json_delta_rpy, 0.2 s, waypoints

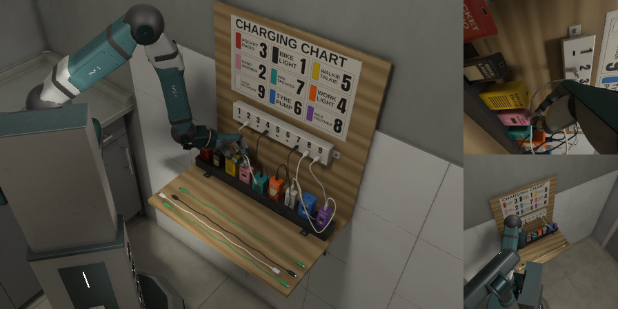R 52 -531 973, -41 -48 -78, 55 -81 21, 0, tips 15 36 124, 16 57 126, 7 45 62. Base. Camera -1005 -290 1989, 73 -14 -67, -19 -98 0

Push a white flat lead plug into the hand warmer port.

{"arm": {"position": {"x": 0.0, "y": -0.1, "z": -4.8}, "rotation": {"roll": 0.3, "pitch": -0.1, "yaw": 0.1}, "thumb": {"thumb_x": 4.1, "thumb_y": 21.2, "thumb_z": -8.3}, "index": {"index_x": 4.4, "index_y": -23.3, "index_z": -10.4}, "middle": {"middle_x": 0.0, "middle_y": 0.1, "middle_z": 0.0}}}
